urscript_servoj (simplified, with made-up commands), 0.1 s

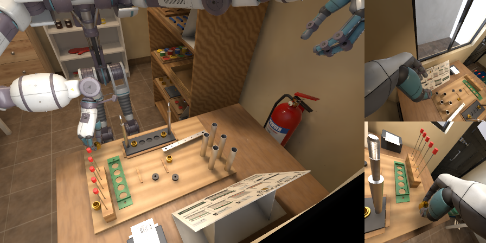R joints 67 42 -92 127 25 -106 120, 494 -116 100, 0 1 -100, 81 -59 0, 9, tips 21 36 153, 23 78 155, 9 54 81. L joints 101 37 -19 27 59 -106 -12, 809 542 596, -26 -47 -85, -96 21 18, 42, tips 22 -27 153, 30 -89 155, 6 -89 154. Torso joints 561. Base. Camera 1145 -17 807, -63 32 -71, 41 91 4
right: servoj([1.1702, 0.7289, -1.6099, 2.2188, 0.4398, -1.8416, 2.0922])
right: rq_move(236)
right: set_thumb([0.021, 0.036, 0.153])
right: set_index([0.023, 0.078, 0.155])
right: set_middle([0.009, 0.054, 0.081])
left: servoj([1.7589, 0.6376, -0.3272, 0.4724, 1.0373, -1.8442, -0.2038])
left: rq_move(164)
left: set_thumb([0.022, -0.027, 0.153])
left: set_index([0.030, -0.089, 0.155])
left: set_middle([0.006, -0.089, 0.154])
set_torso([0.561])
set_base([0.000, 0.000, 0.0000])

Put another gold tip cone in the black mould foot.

right: servoj([1.2410, 0.7293, -1.5689, 2.2643, 0.5263, -1.8716, 2.0321])
right: rq_move(255)
right: set_thumb([0.022, 0.050, 0.149])
right: set_index([0.025, 0.064, 0.151])
right: set_middle([0.009, 0.055, 0.079])
left: servoj([1.7612, 0.6362, -0.3289, 0.4652, 1.0356, -1.8415, -0.2077])
left: set_thumb([0.022, -0.026, 0.153])
left: set_middle([0.006, -0.090, 0.155])
set_base([0.000, 0.000, 0.0003])
